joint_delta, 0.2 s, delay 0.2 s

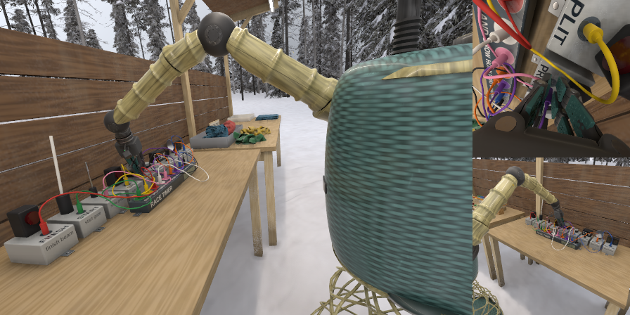R joints 129 -12 -5 73 -16 -54 91, 934 -217 101, 10 -40 -91, 97 24 0, 12. Torso joints 495. Base. Camera 251 591 368, 28 -92 -26, -96 -26 -9

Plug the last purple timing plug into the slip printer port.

R487589562478554481436488
